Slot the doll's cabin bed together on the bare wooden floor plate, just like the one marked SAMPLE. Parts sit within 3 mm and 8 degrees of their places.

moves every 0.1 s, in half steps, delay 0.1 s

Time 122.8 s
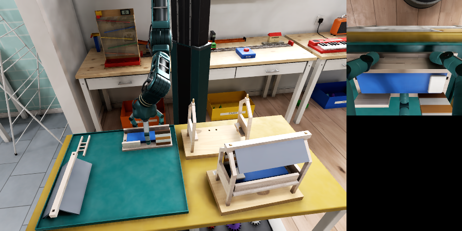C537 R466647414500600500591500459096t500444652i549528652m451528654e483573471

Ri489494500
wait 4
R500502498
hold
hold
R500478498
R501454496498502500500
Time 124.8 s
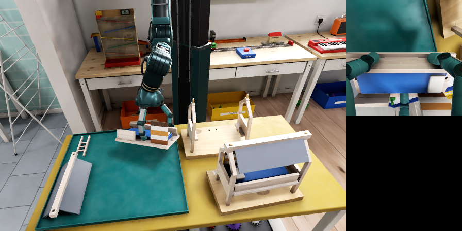C537 R475624390501593464559470425094t500445652i546527652m451528654e484566464

R517460455479542488500
R518458459481542488500
R516456464485542487500
R515456468485542487500
R516456470487544487500
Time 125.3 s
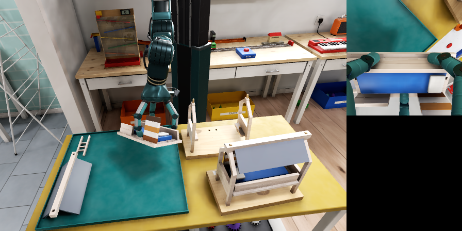C537 R479612378493585448522451416094t500445652i546527652m451528654e485560458

R515458474489544486500
R516456478491544486500
R517458484492544483500
R517458486494544483500
R518458490497544484500
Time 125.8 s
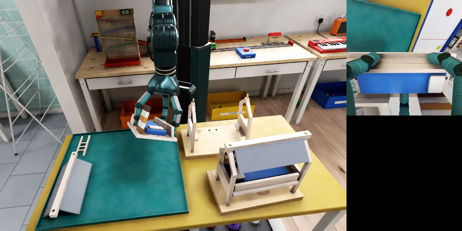C537 R483601371481582446479443421094t500445652i546527652m451528654e487553453

R521458495498544484500
R522458499500544484500
R523458503504542483500
R526458507506544482500
R529458510506544482500
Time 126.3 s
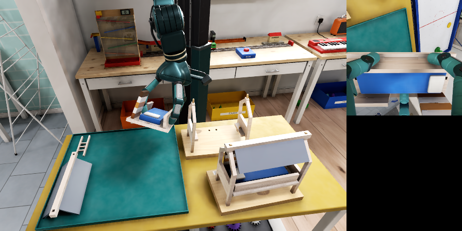C537 R489589369473585455440449438094t500445652i546527652m451528654e489545449

R532460513508544482500
R533464517509542484500
R535468521509542486500
R541470526509544486500
R543478529507546486500
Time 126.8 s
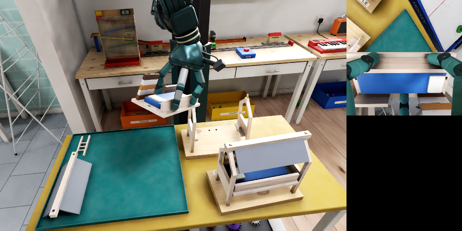C537 R498580374473593474413465466094t500445652i546527652m451528654e492539446

R547488535506546490500
R549498538505546493500
R552504540501548496500
R555512543500548498500
R559524544497548503500
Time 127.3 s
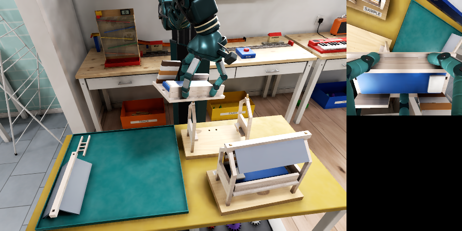C537 R511577383473596490404474507094t500445652i546527652m451528654e498545449

R561534546495544507500
R560542538493532516500
R555550525491520525500
R542552513493508526500
R528550508497502523500
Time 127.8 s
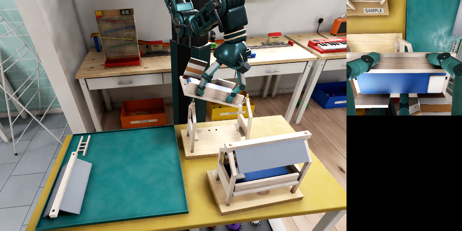C537 R527587393460592496416465541094t500445652i546527652m451528654e511554459

R519544504499500515500
R513536501500498508500
R506520501499498504500
hold
hold
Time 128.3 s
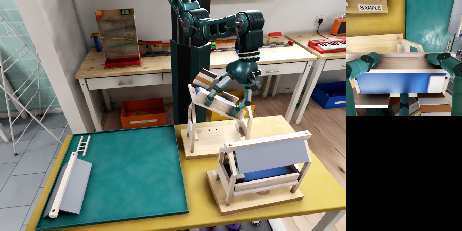C537 R532598394448585494421455542094t500445652i546527652m451528654e517553462

hold
hold
hold
R498498502
R498498502500502500500
R500498502
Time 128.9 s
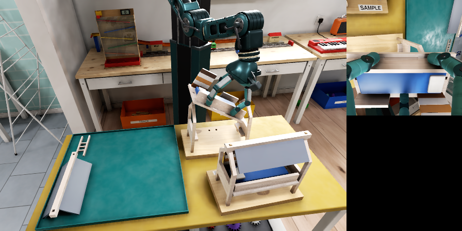C537 R532598394448585494421455542094t500445652i546527652m451528654e517554462

hold
hold
R515512503500498500500
R528528506500496500500
R528540506
R517546502499498496500
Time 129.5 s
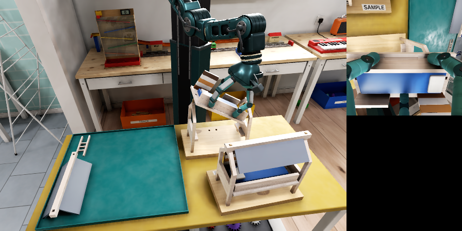C537 R535602395448585494421455541094t500445652i546527652m451528654e519553463

R506540501499500488500
R496534501502500483500
R490526500502500481500
R490524500502500481500
R492522500502500481500
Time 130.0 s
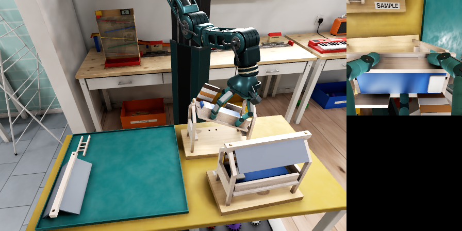C537 R537612395458590494416463541094t500445652i546527652m451528654e515557464

R494522499502500481500
R494520499502500481500
R494518499502500481500
R494518499502500481500
R494518499502500481500
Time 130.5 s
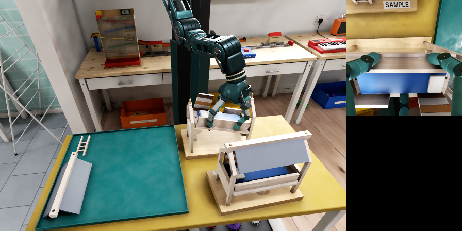C537 R536619395475597496411479540094t500445652i546527652m451528654e508563465

R492516500504500481500
R494516501502500483500
R494514501503500485500
R496512501501500485500
R496510499501500487500
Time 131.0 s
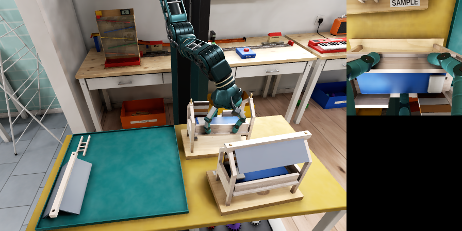C537 R535624395491600497409493540094t500445652i546527652m451528654e502566466

R496508501502500491500
R498502500501500494500
hold
R502498500500500500500
R500498500
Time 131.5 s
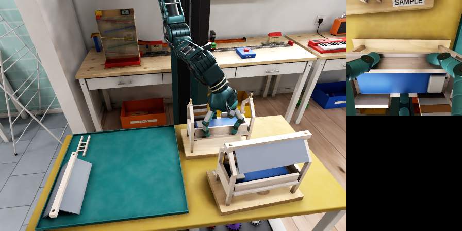C537 R534626395499600498408500540094t500445652i546527652m451528654e500567467

hold
hold
hold
R500500500
R500504500
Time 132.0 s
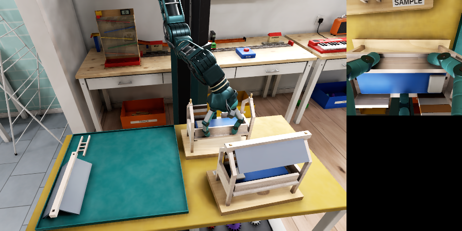C537 R534626395499600498408500540094t500445652i546527652m451528654e500567467

R500508502
R500510502
R500510502
R500508500
R500508500
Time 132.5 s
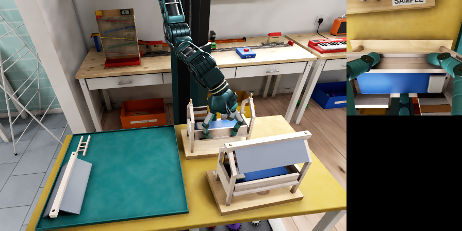C537 R534628395499600498408500540094t500445652i546527652m451528654e500567467

hold
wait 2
Rt500502500i501501500m509495500
Rt500501500i501500500m501499500
Rt500499500m499500500
Rt500498500i501500500m499501500
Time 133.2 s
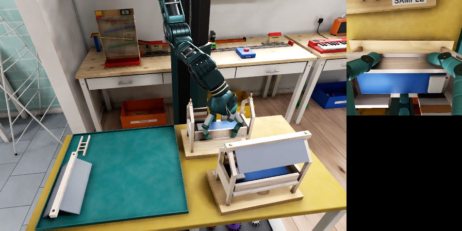C537 R534629395499600498408500540095t500445652i547527652m449529654e500566466

Rt500497500i502501500m499501500
Rt500497500i503502500m498501500
Rt500491500i510506500m493504500
Ri511506500m493504499
Rt500495500i507504500m495503499
Ri502501500m500500499
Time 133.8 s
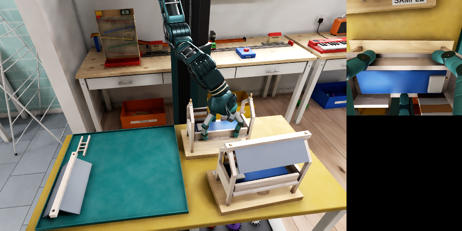C537 R534629395499600498408500540112t500436652i555532653m443533654e500566466

hold
Ri499499500
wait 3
R500480500
R500458500
R500444500
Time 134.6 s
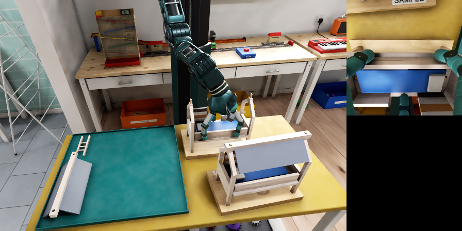C537 R534628395499600498408500540114t500435652i557533653m443533653e500567466

R500438500
R500438500
R500446500
R500468500
hold
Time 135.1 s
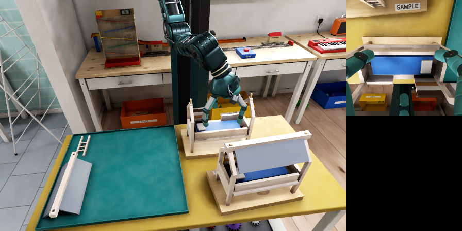C537 R534612395499600498408500540114t500435652i557533653m443533653e500566466

hold
hold
hold
R501476504497502497500t500502500i498499500m502499500
R502452508496502493500t500508500i493496500m506496500
R501436512498504490500t500511500i490494500m510494500
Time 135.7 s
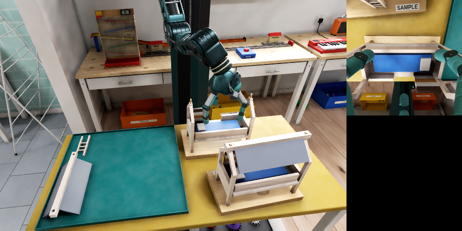C537 R534609395500600497409501541113t500435652i556533652m443533653e500566466

R501426514497504488500t500510500i490494500m510494500
R501424514497504488500i490494500m510494500
R501428514497504488500t500504500i490494500m510494500
R503436512498504490500t500504500i490494500m510494500
R502450508498502492500t500506500i490494500m510494500
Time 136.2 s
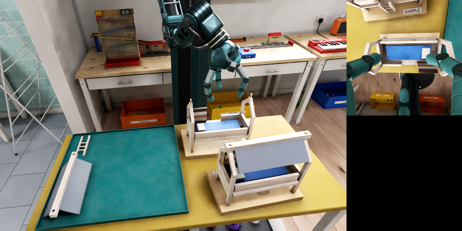C537 R535589399510599493411512544084t500447652i542524652m457525653e499566466

R501472504t500511500i490494500m511494500
R500492502500500498500t500512501i489494500m511494500
Rt500512500i495497500m505497500
Rt500512500i495497500m505497500
R500500500t500507498i490495497m510494497
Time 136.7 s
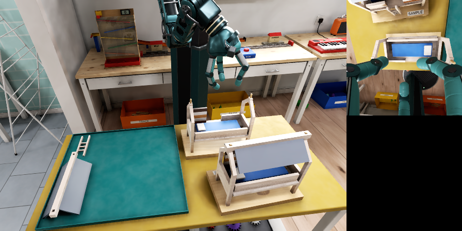C537 R536582400514599492412516544052t500462653i528516653m472516653e498566465

Rt500501500i498499500m502499500
Rt500501500i498499500m502499500
Rt500510498i491495496m509495496 B500500495
Rt500502500i502501500m498501500 B500500485
Rt500500501i504502501 B500500472
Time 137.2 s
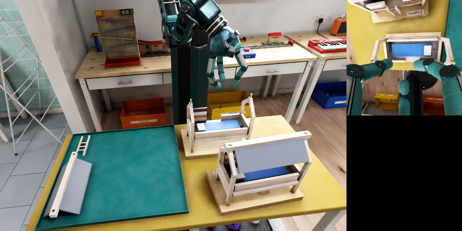C537 R535582400514599492412516545037t500470652i522513651m478513652e498565465

B500500460
R496500501 B500500449
B500500441
R496500501 B500500434
B500500429
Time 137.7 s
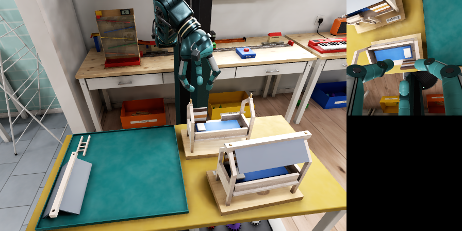C537 R512582395513599490420516558042t500470653i525515652m475515652e486566466

R498498500500502500500 B500500425
B500500424
R500500500 B500500426
B500500429
B500500434
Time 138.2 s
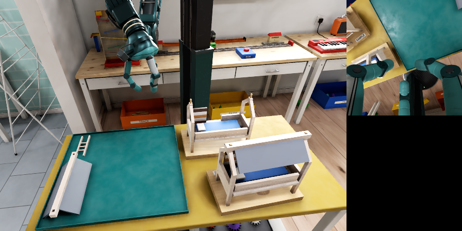C537 R471582397509599487441516579042t500470653i526515652m475515652e466566472

B500500441
B500500450
R502500500 B500500460
B500500472
R504500499 B500500484
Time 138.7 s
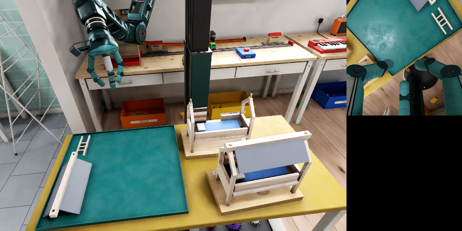C537 R442582406506599485459516590042t500470653i526515652m475515652e453566480

R504500499500498500500 B503500495
B513500500
B529500501
B543500500
B550500500
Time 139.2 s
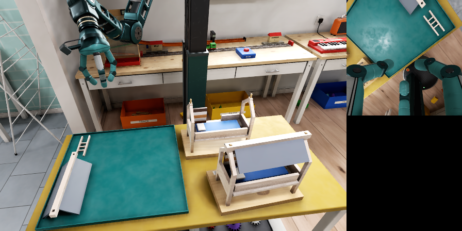C537 R434582407505599485460516590042t500470653i526515652m475515652e445566481

B549500500
B542500500
B528500500
B511500500
hold
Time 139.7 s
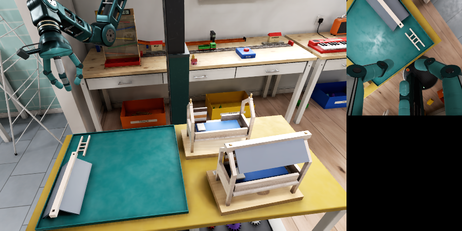C537 R407583404507599485461517590042t500470653i526515652m475515652e422566478

R513496501
hold
hold
hold
hold
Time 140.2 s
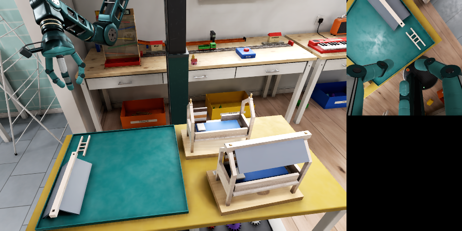C537 R409582404506599485460516590042t500470653i526515652m475515652e422566478

hold
hold
R497524505493504497500
R487554507487510495500
R482578510482516492500
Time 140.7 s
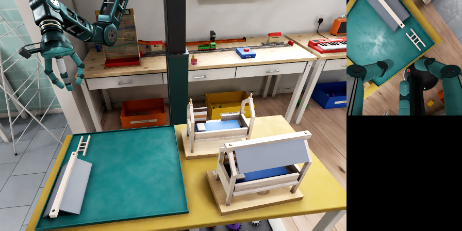C537 R409584404506598483462518590042t500470653i526515652m475515652e422567480

R483592514478518493500
R483604516474520493500
R483610516472520492500
R483606514472520494500
R482598512474518495500
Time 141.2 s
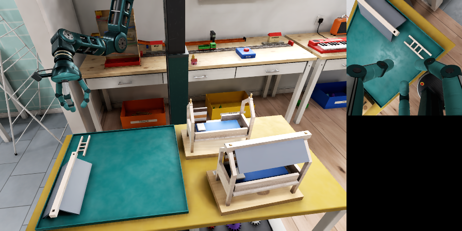C537 R404610407509592461479540589042t500470653i526515652m475515652e428582500

R484584510481516496500
R489570507485512497500
R495556503
R498544502
R500524500
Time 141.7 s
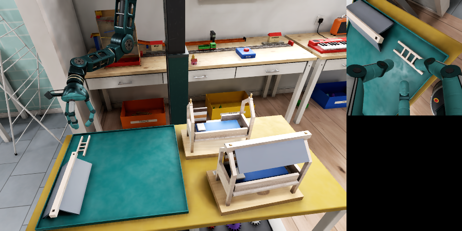C537 R401632409506584446491555583042t500470653i526515652m475515652e432586510

hold
hold
hold
R500518498
R498536498
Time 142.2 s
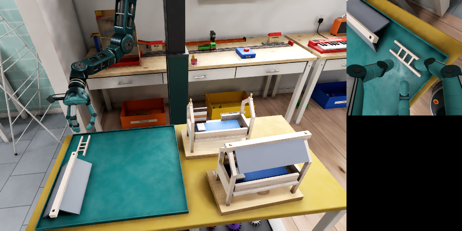C537 R400635409506584446491555583042t500470653i526515652m475515652e432586510

R498538498
R498534500
R500528500500502500500
R500520500
R500512502
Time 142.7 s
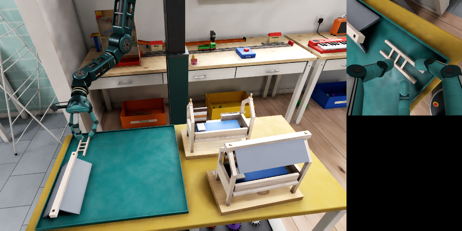C537 R400645409505584446492554583042t500470653i526515652m475515652e430585508

hold
hold
R500500500
Ri496498501m504498501
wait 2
Ri496498501m504498501
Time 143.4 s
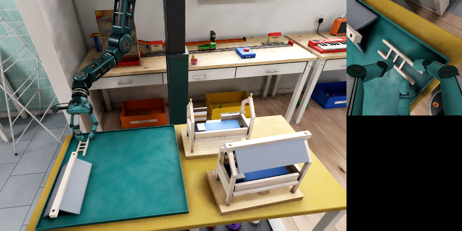C537 R400646409505584446492554583038t500470653i523513653m477513653e430585507

Ri496498501m504498501
hold
Ri496497500m504498500
Ri495497500m505497500
Ri495497499
Rm505497499
Ri495497498
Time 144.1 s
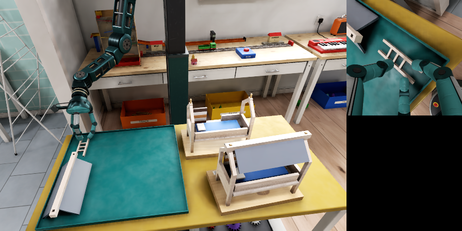C537 R400645409505584446492555583035t500470653i521512656m479512656e430585507

hold
hold
hold
R500500500
hold
hold
Ri494496498m506497498
Ri492495497m508495497
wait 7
R500502500
R500504500
hold
hold
Ri496498499m504498499
Ri499500500m501500500
Rt500499500i501501500m499501500
Rt500498500i502501500m498501500
Rt500497500i503502500m497502500
Rt500496500i504502500m496502500
Rt500495500i508505498m491505498
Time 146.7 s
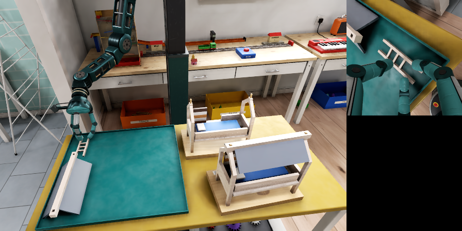C537 R400646409505584446492555583037t500469653i521512656m479512655e430585507

R500496500t500498500i508505497m491505497
R500478500t500501500i505503497m495503497
R502466500t500503500i500500499m500500499
R502466500t500504500i497498500m503498500
R500474500t500504500
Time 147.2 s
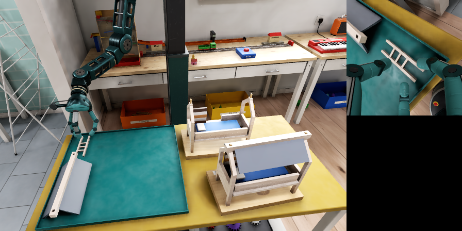C537 R400642409505584446492554583050t500466653i529517653m471517652e431586508

hold
R498498500
hold
hold
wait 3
R500516498
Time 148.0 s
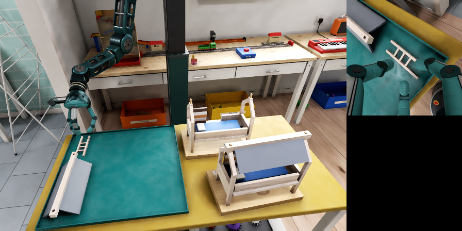C537 R400639409505584446492554583043t500470653i526515653m474515653e431586509

R500532498
R500534498
R500528500
hold
R500504500
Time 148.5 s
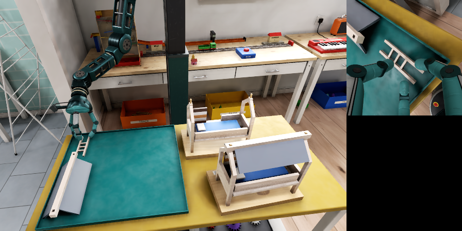C537 R400645409505584446492554583043t500470653i526515653m474515653e430585507

R500500500
hold
Ri496498501m504498501
hold
hold
Ri496498501m504498501
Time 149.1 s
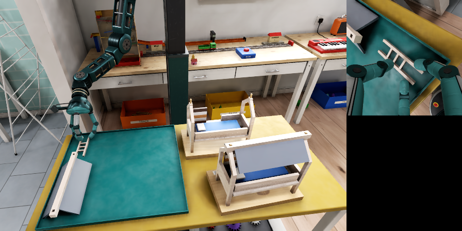C537 R400646409505584446492554583040t500470653i524514654m476514654e430585507

Ri496498501m504498501
Ri495497500m504497500
Ri494497499m505497499
Ri493496498m507496498
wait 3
R500500500
hold
hold
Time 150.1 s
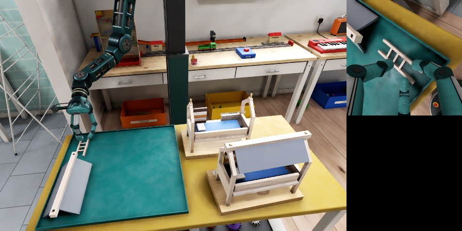C537 R400645409505584446492554583035t500470653i521512655m479512655e430585507

Ri492495497m508495497
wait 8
R500502500
R500504500
hold
hold
R500480500
R500452500500498500500
R494428499502494500500
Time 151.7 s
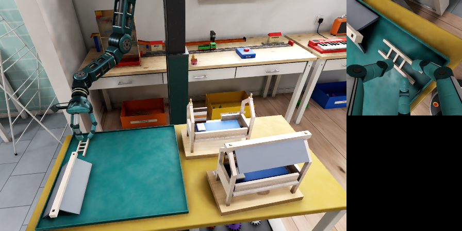C537 R400644409505584446492554584035t500470653i521512655m479512655e430585508

R486412501506490501500
R474400504511482504500
R462394506515474505500
R456394506520470506500
R456394506520470506500
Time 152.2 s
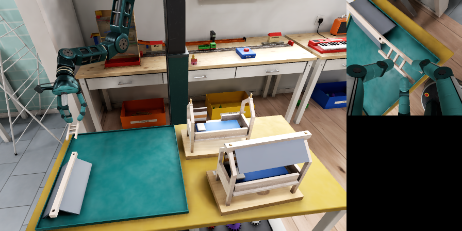C537 R395620410510588453479548585035t500470653i521512655m479512655e425583504

R459392507518468508500
R459392507518468508500
R459394507518470508500
R459398507516470509500
R464410506514472509500
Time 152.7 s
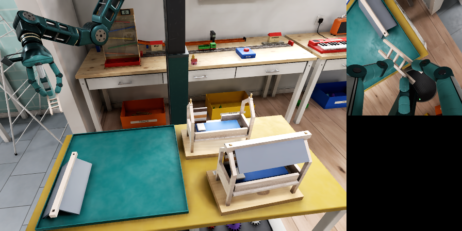C537 R383591413514595473452530582035t500470653i521512655m479512655e407566488

R471420507512476510500
R475432506510480508500
R480446504508484507500
R488470503
R496490501502498502500
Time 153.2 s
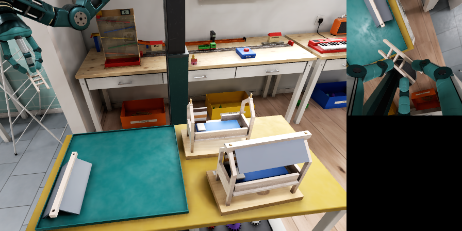C537 R375570415511598486433517572035t500470653i521512655m479512655e397547479

hold
hold
hold
hold
R500502500
hold
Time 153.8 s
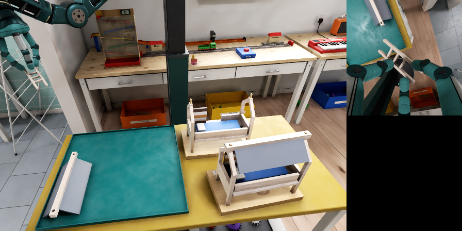C537 R375569415510599487432516572035t500470653i521512655m479512655e396546478

hold
hold
B500500504
B500500515
R502500500 B500500531
R503500497 B500500546
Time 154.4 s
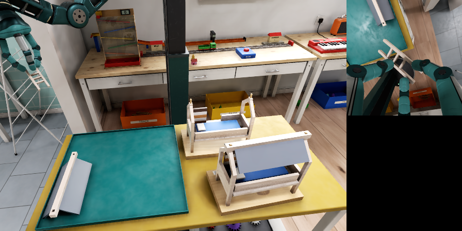C537 R378569413511599487430516570035t500470653i521512655m479512655e397546477

R505500495500498500500 B500500558
B500500565
B500500568
B500500567
B500500562
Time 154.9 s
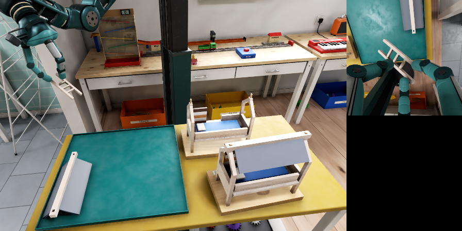C537 R410569394513599491415516551035t500470653i521512655m479512655e412545463

B500500553
B500500540
B500500526
R496500501 B501500511
R495500503 B507500501
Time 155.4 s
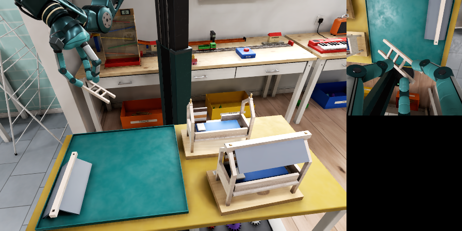C537 R433569387514599493408516537035t500470653i521512655m479512655e426545454

B517500498
B530500499
B542500500
B551500500
B558500500
